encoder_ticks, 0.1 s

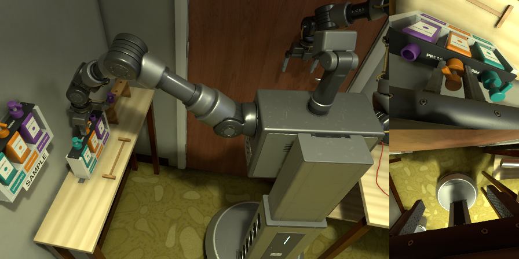R joints 148 1 -136 110 -30 42 -162, 452 -70 290, 0 0 -100, 0 -100 0, 110. L joints 0 130 -69 92 -21 30 1, 164 803 177, 0 15 -99, -100 0 0, 31. Torso joints 687. Base. Camera -594 380 1107, 64 -1 -77, 2 -100 3
3737,2057,499,3301,1705,2530,201,110,2047,3532,1263,3097,1813,2388,2059,31,687,0,0,2048

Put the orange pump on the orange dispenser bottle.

3738,2056,500,3299,1705,2532,202,110,2043,3536,1209,3101,1918,2395,1781,1,686,0,0,2048
